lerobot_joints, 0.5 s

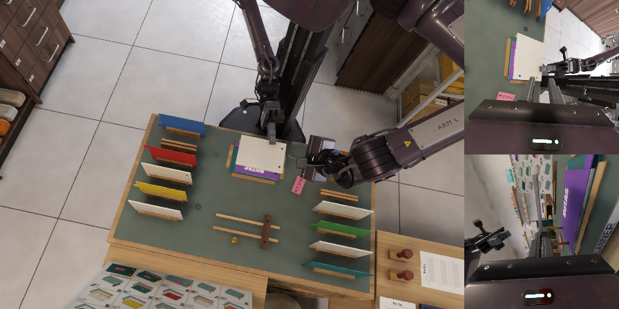R joints -16 7 -59 79 18 27 -93, 311 168 82, 75 67 0, 0 -1 -100, 3. L joints 88 80 -108 109 -61 34 68, 355 255 209, -18 -64 -75, -74 -42 53, 26. Torso joints 904. Base. Camera 770 323 988, -34 -22 -91, -65 76 6
{"right_j1.pos": -16.3, "right_j2.pos": 6.8, "right_j3.pos": -58.8, "right_j4.pos": 79.2, "right_j5.pos": 18.4, "right_j6.pos": 26.9, "right_j7.pos": -92.6, "right_grip.pos": 3, "left_j1.pos": 87.9, "left_j2.pos": 80.0, "left_j3.pos": -108.3, "left_j4.pos": 108.8, "left_j5.pos": -61.0, "left_j6.pos": 33.6, "left_j7.pos": 67.6, "left_grip.pos": 24, "t1.pos": 904.0, "forward.pos": 0.0, "left.pos": 0.0, "turn_left.pos": 0.0}

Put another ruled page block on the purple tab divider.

{"right_j1.pos": -15.4, "right_j2.pos": 5.5, "right_j3.pos": -58.4, "right_j4.pos": 74.7, "right_j5.pos": 18.2, "right_j6.pos": 29.9, "right_j7.pos": -91.7, "right_grip.pos": 0, "left_j1.pos": 87.8, "left_j2.pos": 79.9, "left_j3.pos": -108.2, "left_j4.pos": 108.8, "left_j5.pos": -60.9, "left_j6.pos": 33.6, "left_j7.pos": 67.8, "left_grip.pos": 24, "t1.pos": 904.0, "forward.pos": 0.0, "left.pos": -0.1, "turn_left.pos": 0.0}
